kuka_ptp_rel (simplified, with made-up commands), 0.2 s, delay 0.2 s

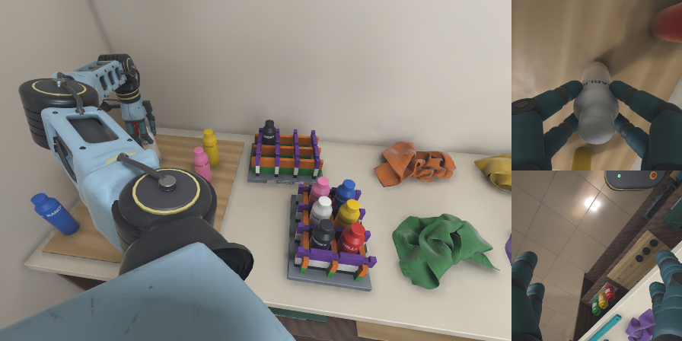R joints -8 126 23 119 -53 83 127, 378 -284 1163, 0 0 -100, 0 100 0, 112, tips 19 -66 131, 19 66 131, -19 66 131, -19 -66 131. L joints 76 117 -96 50 -74 80 -2, 61 786 997, 0 0 -100, 40 92 0, 24, tips 19 19 131, 19 -21 131, -19 -21 130, -19 21 130. Torso joints 752. Base. Head 62 45. Camera 89 74 1454, 33 62 -71, 88 -47 0

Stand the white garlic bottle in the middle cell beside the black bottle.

L: PTP_REL {A1 -3.27, A2 -0.46, A3 6.13, A4 0.20, A5 -1.13, A6 3.19, A7 0.53}
L: GRIP(9.6)
